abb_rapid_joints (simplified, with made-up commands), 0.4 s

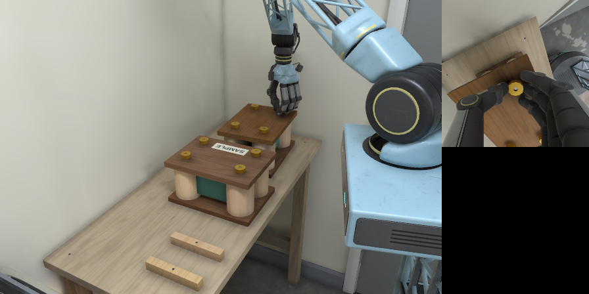R joints 38 53 -39 94 43 49 127, 374 -645 176, 0 1 -100, -75 66 0, 26, tips 0 -25 176, 30 18 177, 0 24 179, -30 18 177. Torso joints 625. Base. Camera 245 782 754, 23 -86 -47, -97 -24 -3
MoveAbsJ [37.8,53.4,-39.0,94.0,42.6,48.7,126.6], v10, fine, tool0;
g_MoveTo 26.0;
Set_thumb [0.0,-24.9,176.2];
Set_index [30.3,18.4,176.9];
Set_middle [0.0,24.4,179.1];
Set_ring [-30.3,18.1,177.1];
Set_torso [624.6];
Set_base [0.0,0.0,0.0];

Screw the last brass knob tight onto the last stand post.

MoveAbsJ [32.7,57.1,-47.5,94.3,50.9,52.6,163.1], v100, fine, tool0;
g_MoveTo 10.9;
Set_thumb [0.0,-17.5,174.2];
Set_index [30.3,17.8,176.9];
Set_middle [0.0,17.1,176.9];
Set_ring [-30.3,17.9,177.0];
